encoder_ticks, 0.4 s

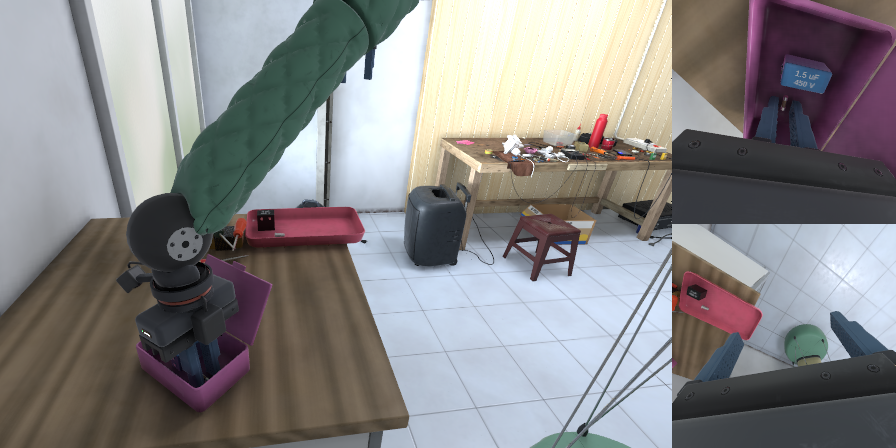R joints 101 12 -113 74 -74 73 -122, 903 71 335, 0 0 -100, 0 -100 0, 110. L joints 87 8 130 75 76 52 -75, 693 725 18, -9 0 -100, 4 -100 0, 16. Torso joints 943. Camera 350 925 434, 51 -73 -45, -81 -59 4
3198,2184,762,2895,1207,2880,659,110,3038,2134,3526,2904,2914,2640,1194,16,943

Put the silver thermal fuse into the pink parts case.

3198,2184,762,2895,1207,2880,660,110,3038,2135,3527,2904,2915,2640,1193,16,943
